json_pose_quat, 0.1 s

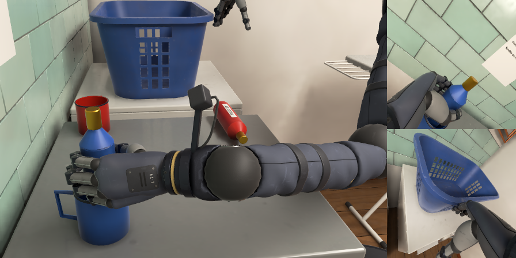R 587 71 241, 0 0 -100, 100 0 0, 96, tips 15 -12 123, 21 106 124, 4 106 125, -13 107 122, -28 104 102. L 374 798 143, 94 -27 -20, -27 -96 1, 44, tips 16 -15 124, 21 -73 125, 4 -75 125, -13 -75 121, -28 -71 109. Camera -52 1119 413, 55 -73 -40, -80 -60 1
{"right": {"position": [0.587, 0.071, 0.241], "rotation": [0.000, 0.707, 0.707, 0.000], "gripper": 0.096, "thumb": [0.015, -0.012, 0.123], "index": [0.021, 0.106, 0.124], "middle": [0.004, 0.106, 0.125], "ring": [-0.013, 0.107, 0.122], "little": [-0.028, 0.104, 0.102]}, "left": {"position": [0.374, 0.798, 0.143], "rotation": [0.091, 0.767, -0.104, 0.626], "gripper": 0.044, "thumb": [0.016, -0.015, 0.124], "index": [0.021, -0.073, 0.125], "middle": [0.004, -0.075, 0.125], "ring": [-0.013, -0.075, 0.121], "little": [-0.028, -0.071, 0.109]}}

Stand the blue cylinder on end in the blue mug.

{"left": {"position": [0.374, 0.798, 0.141], "rotation": [0.092, 0.768, -0.102, 0.625], "gripper": 0.030, "thumb": [0.016, -0.024, 0.123], "index": [0.021, -0.069, 0.124], "middle": [0.004, -0.072, 0.124], "ring": [-0.013, -0.074, 0.121], "little": [-0.028, -0.070, 0.109]}}
